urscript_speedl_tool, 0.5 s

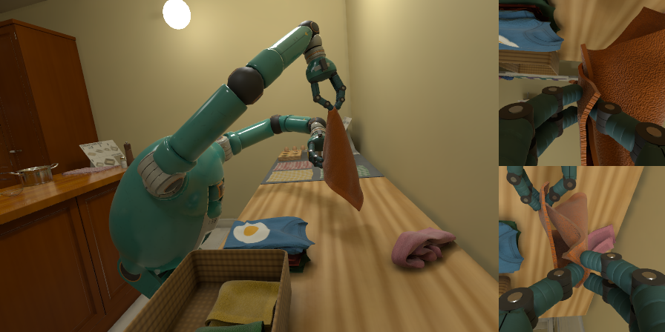R 252 5 823, 21 95 -22, 98 -20 6, 0, tips 0 -6 146, 12 7 147, -12 8 147. L 219 174 852, -17 42 -89, 98 1 -18, 1, tips 0 11 147, 12 -7 148, -12 -7 148. Base. Camera 1156, -2 18 98, 99 12 0

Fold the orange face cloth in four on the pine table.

speedl(in_tool([0.000, 0.000, 0.000, 0.00, 0.00, 0.00]), a=5) # right
rq_move(255) # right
set_thumb([0.000, 0.000, 0.000]) # right
set_index([0.000, 0.000, 0.000]) # right
set_middle([0.000, 0.000, 0.000]) # right
speedl(in_tool([0.000, 0.000, 0.000, 0.00, 0.00, 0.00]), a=5) # left
rq_move(255) # left
set_thumb([0.000, -0.032, -0.018]) # left
set_index([0.000, 0.025, -0.013]) # left
set_middle([0.000, 0.024, -0.015]) # left
set_base([0.000, 0.000, 0.000])
